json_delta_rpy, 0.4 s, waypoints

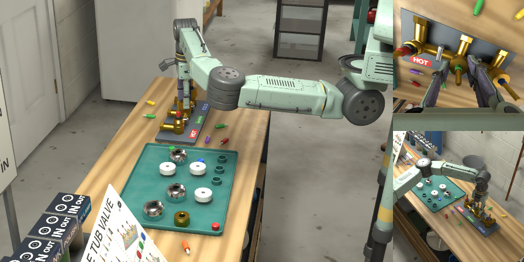R 774 -153 81, 0 0 -100, 45 -89 0, 38. Camera 205 1430 869, 28 -84 -47, -95 -32 1

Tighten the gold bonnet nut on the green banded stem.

{"arm": {"position": {"x": -0.4, "y": 0.0, "z": 0.0}, "rotation": {"roll": -0.1, "pitch": -0.1, "yaw": -18.7}, "grip": 0.01}}
